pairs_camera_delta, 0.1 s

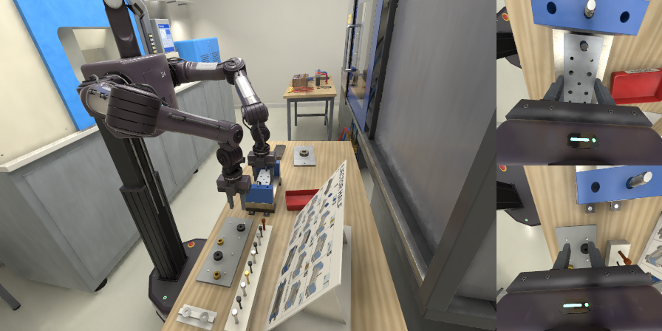R -39 146 847, 10 87 49, 97 3 -26, 34. L 66 56 990, 10 87 49, 97 3 -26, 58. Base. Camera 624, -10 -87 -49

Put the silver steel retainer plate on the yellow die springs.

R: position x=+0 y=+0 z=+0 rotation rx=+0.1 ry=+0.0 rz=+0.0 grip=-8 | L: position x=+0 y=+0 z=+0 grip=+14 | base forward=+0 left=+0 turn_left=+0.0
